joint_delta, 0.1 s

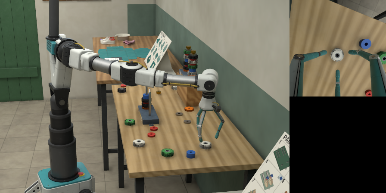R joints 85 66 -79 33 -94 89 -6, 538 -717 58, -1 1 -100, -88 47 1, 86, tips 0 -49 199, 43 24 199, -43 25 200. Torso joints 304. Base. Camera -484 -2219 917, 40 85 -34, 91 -42 0

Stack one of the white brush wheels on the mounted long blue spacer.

R494496500491500489495501t500501500i501500500m500500500 B500500500
